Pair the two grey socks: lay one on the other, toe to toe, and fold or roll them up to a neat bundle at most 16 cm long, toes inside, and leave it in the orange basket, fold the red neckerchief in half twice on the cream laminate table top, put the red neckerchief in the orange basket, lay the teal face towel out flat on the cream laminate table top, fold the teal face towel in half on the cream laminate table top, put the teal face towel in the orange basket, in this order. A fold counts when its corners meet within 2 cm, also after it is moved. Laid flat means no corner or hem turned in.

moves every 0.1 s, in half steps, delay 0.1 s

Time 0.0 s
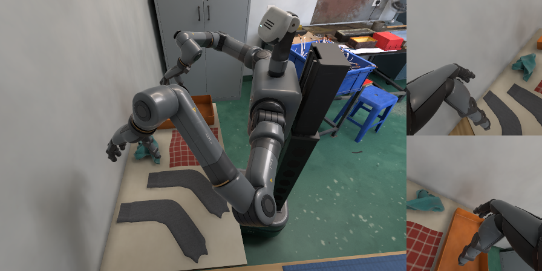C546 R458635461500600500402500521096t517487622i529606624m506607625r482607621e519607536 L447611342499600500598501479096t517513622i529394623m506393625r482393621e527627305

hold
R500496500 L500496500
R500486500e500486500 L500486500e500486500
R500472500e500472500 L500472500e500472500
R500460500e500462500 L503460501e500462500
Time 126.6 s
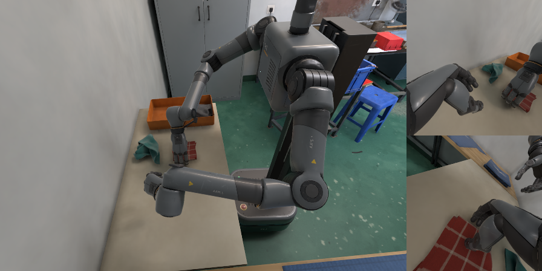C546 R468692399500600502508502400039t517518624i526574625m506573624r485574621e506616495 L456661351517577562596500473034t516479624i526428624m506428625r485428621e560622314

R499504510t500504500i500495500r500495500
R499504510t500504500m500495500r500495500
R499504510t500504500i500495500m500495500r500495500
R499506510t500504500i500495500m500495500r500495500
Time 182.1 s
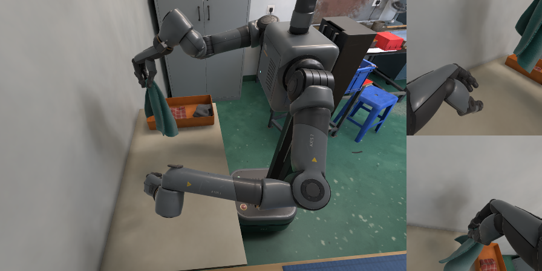C546 R445591404485598486405489530001t516536624i524553625m506555625r487547621e496592480 L456661351518577562596499473033t517478624i526429625m506429625r485428621e560618312

hold
hold
hold
hold
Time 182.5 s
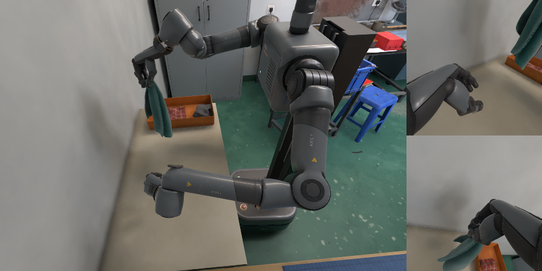C546 R445591404485598486405489530001t516536624i524553625m506555625r487547621e496592480 L456661351518577562596499473033t517478624i526429625m506429625r485428621e560618312

hold
hold
hold
hold
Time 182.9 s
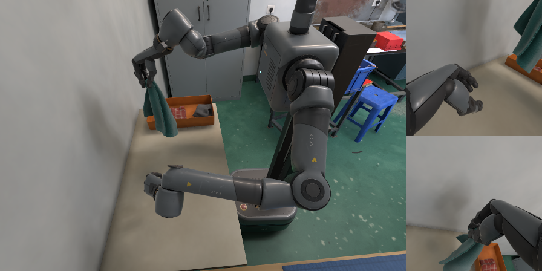C546 R445591404485598486405489530001t516536624i524553625m506555625r487547621e496592480 L456661351518577562596499473033t517478624i526429625m506429625r485428621e560618312

hold
hold
hold
hold
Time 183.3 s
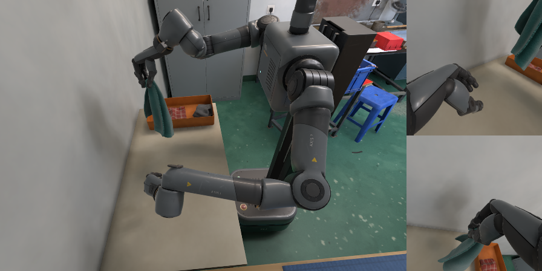C546 R445591404485598486405489530001t516536624i524553625m506555625r487547621e496592480 L456661351518577562596499473033t517478624i526429625m506429625r485428621e560618312

hold
hold
hold
hold
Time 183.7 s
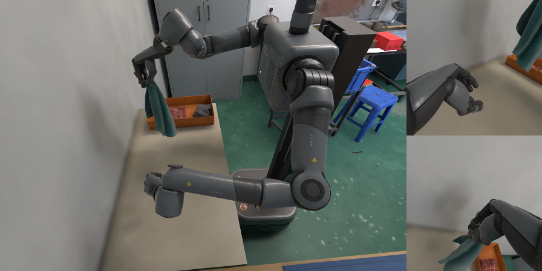C546 R445591404485598486405489530001t516536624i524553625m506555625r487547621e496592480 L456661351518577562596499473033t517478624i526429625m506429625r485428621e560618312

hold
hold
hold
hold
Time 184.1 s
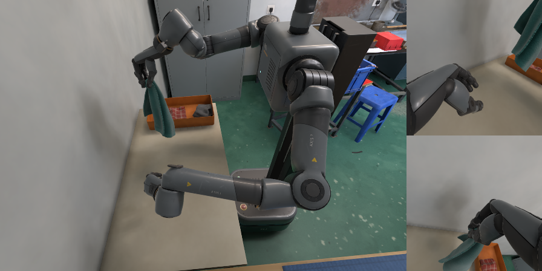C546 R445591404485598486405489530001t516536624i524553625m506555625r487547621e496592480 L456661351518577562596499473033t517478624i526429625m506429625r485428621e560618312

hold
hold
hold
hold
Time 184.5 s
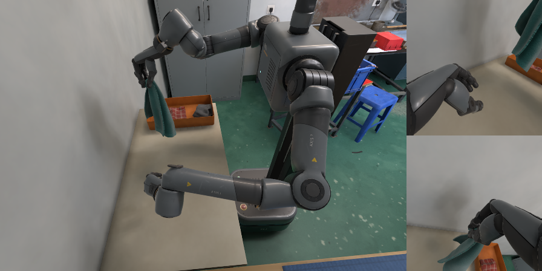C546 R445591404485598486405489530001t516536624i524553625m506555625r487547621e496592480 L456661351518577562596499473033t517478624i526429625m506429625r485428621e560618312

hold
hold
hold
hold
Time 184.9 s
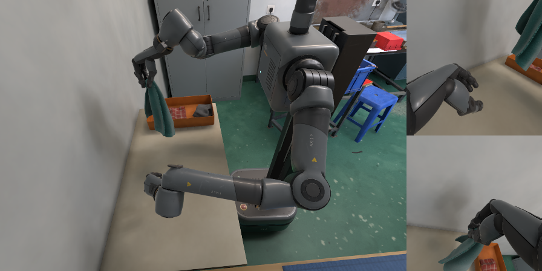C546 R445591404485598486405489530001t516536624i524553625m506555625r487547621e496592480 L456661351518577562596499473033t517478624i526429625m506429625r485428621e560618312

hold
hold
hold
hold
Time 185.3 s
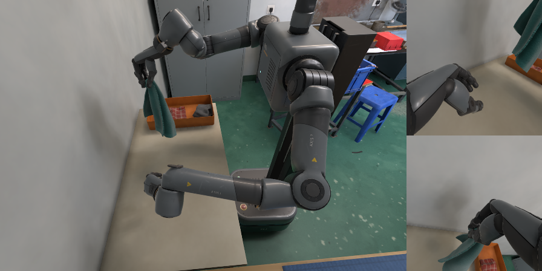C546 R445591404485598486405489530001t516536624i524553625m506555625r487547621e496592480 L456661351518577562596499473033t517478624i526429625m506429625r485428621e560618312

hold
hold
hold
hold
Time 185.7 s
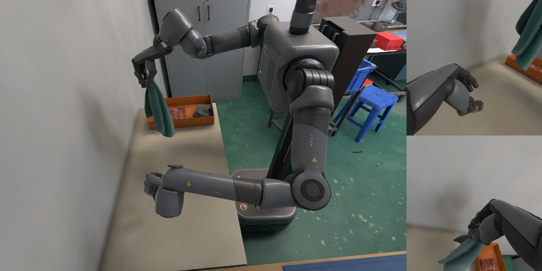C546 R445591404485598486405489530001t516536624i524553625m506555625r487547621e496592480 L456661351518577562596499473033t517478624i526429625m506429625r485428621e560618312

hold
hold
hold
hold
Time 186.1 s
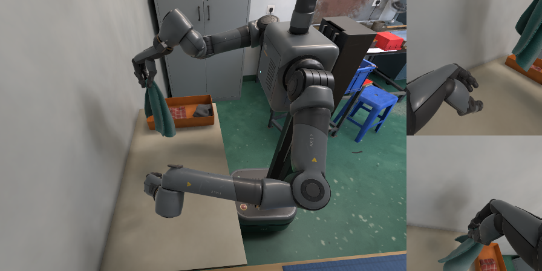C546 R445591404485598486405489530001t516536624i524553625m506555625r487547621e496592480 L456661351518577562596499473033t517478624i526429625m506429625r485428621e560618312

hold
hold
hold
hold
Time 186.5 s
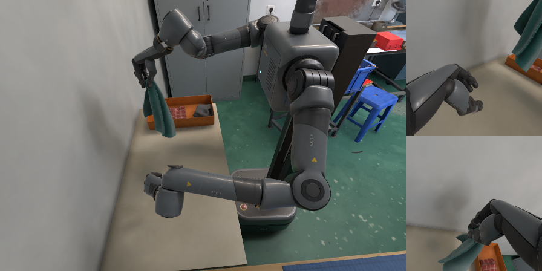C546 R445591404485598486405489530001t516536624i524553625m506555625r487547621e496592480 L456661351518577562596499473033t517478624i526429625m506429625r485428621e560618312

hold
hold
hold
hold
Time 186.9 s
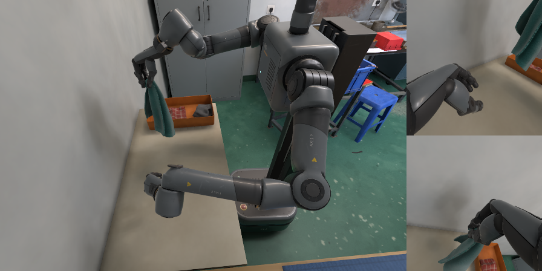C546 R445591404485598486405489530001t516536624i524553625m506555625r487547621e496592480 L456661351518577562596499473033t517478624i526429625m506429625r485428621e560618312

hold
hold
hold
hold
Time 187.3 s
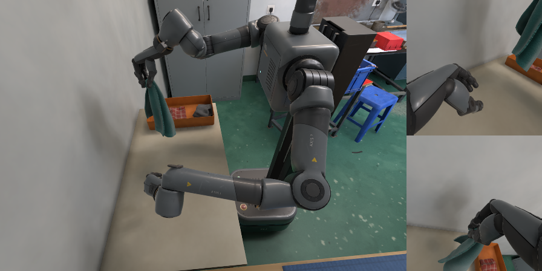C546 R445591404485598486405489530001t516536624i524553625m506555625r487547621e496592480 L456661351518577562596499473033t517478624i526429625m506429625r485428621e560618312

hold
hold
hold
hold
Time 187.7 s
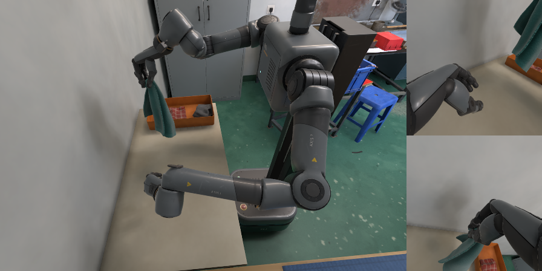C546 R445591404485598486405489530001t516536624i524553625m506555625r487547621e496592480 L456661351518577562596499473033t517478624i526429625m506429625r485428621e560618312

hold
hold
hold
hold
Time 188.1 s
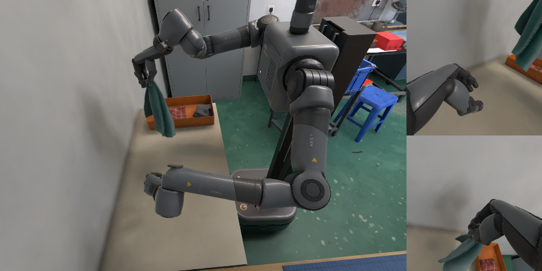C546 R445591404485598486405489530001t516536624i524553625m506555625r487547621e496592480 L456661351518577562596499473033t517478624i526429625m506429625r485428621e560618312

hold
hold
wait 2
L502496506504498502500t500501500i500499500m500499500r500499500
L502494511510496505500
